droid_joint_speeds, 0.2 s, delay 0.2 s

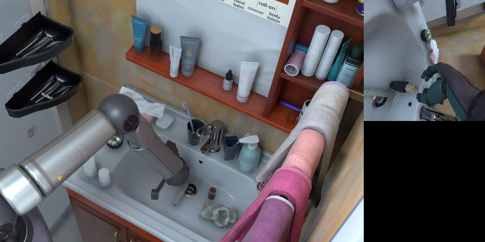R joints -12 88 -14 70 -70 -52 -17, 630 148 164, 57 10 -82, -18 98 0, 41, tips 15 19 125, 24 75 126, 7 75 125, -10 40 66, -21 39 60. Torso joints 937. Camera 113 -543 1542, 37 47 -80, 82 -57 4

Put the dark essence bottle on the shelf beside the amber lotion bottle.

[0.01, 0.16, -0.01, -0.27, -0.05, 0.04, 0.12, 0.57, 0.000, 0.000, 0.000, 0.000, 0.000, 0.000, 0.000, 0.000, 0.000, 0.000, 0.000, 0.000, 0.000, 0.000, 0.000, 0.000]
